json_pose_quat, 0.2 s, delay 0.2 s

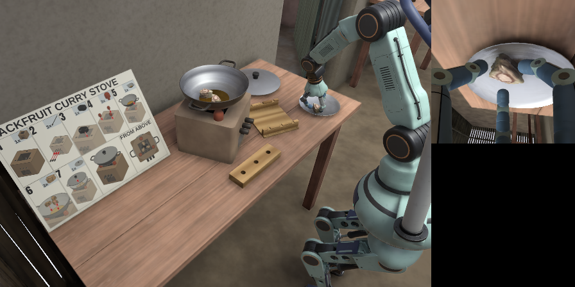R 311 -301 35, -20 -24 -95, 70 -72 3, 45, tips 0 -30 147, 26 15 147, -27 15 147. Base. Camera 117 963 899, 37 -64 -68, -87 -50 0
{"arm": {"position": [0.311, -0.301, 0.035], "rotation": [0.075, 0.916, 0.368, -0.140], "gripper": 0.045, "thumb": [0.000, -0.030, 0.147], "index": [0.026, 0.015, 0.147], "middle": [-0.027, 0.015, 0.147]}, "base": [0.000, 0.000, 0.000]}

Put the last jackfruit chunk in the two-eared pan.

{"arm": {"position": [0.310, -0.303, 0.028], "rotation": [0.076, 0.916, 0.369, -0.140], "gripper": 0.044, "thumb": [0.000, -0.028, 0.147], "index": [0.024, 0.014, 0.147], "middle": [-0.025, 0.014, 0.147]}}
